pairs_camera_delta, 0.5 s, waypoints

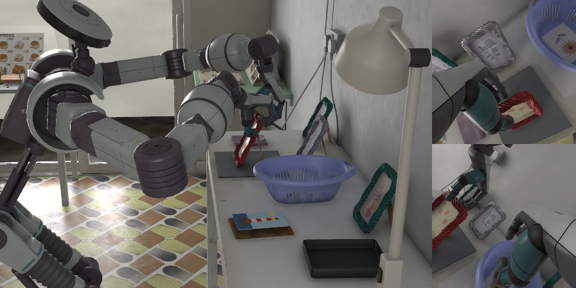R 153 -45 1954, 27 83 50, 78 -49 39, 25, tips 24 27 133, 25 90 135, 8 54 93. L 156 -94 2173, -49 83 26, -87 -44 -23, 40, tips 22 -28 153, 30 -89 155, 6 -88 155. Base. Camera 827, 0 -94 -34

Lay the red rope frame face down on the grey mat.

R: grip=-1 thumb thumb_x=+0 thumb_y=+0 thumb_z=+0 index index_x=+0 index_y=+0 index_z=+0 middle middle_x=+0 middle_y=+0 middle_z=+0 | L: position x=-1 y=+0 z=+1 grip=-12 thumb thumb_x=+0 thumb_y=-6 thumb_z=+0 index index_x=+0 index_y=+5 index_z=+0 middle middle_x=+0 middle_y=+5 middle_z=+0 | base forward=+0 left=+0 turn_left=+0.0
